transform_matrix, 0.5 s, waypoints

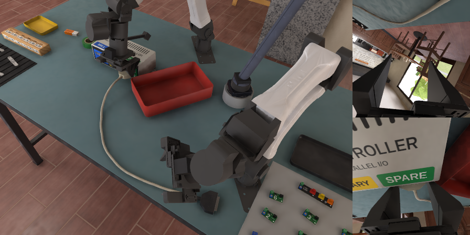R 380 -131 45, 14 17 -98, -79 62 0, 54. L 289 330 110, 79 -25 -56, 5 94 -34, 75. Camera 322 619 665, -11 -64 -76, -99 14 3
right matrix: -0.604 -0.785 0.139 0.380 -0.766 0.619 0.171 -0.131 -0.220 -0.003 -0.975 0.045; gripper: 0.054
left matrix: -0.605 0.051 0.794 0.289 -0.245 0.938 -0.246 0.330 -0.757 -0.344 -0.555 0.110; gripper: 0.075

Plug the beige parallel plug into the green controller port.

right matrix: -0.654 -0.743 0.143 0.379 -0.726 0.670 0.157 -0.134 -0.213 -0.001 -0.977 0.045; gripper: 0.044
left matrix: -0.605 0.051 0.794 0.289 -0.245 0.938 -0.247 0.330 -0.757 -0.344 -0.555 0.110
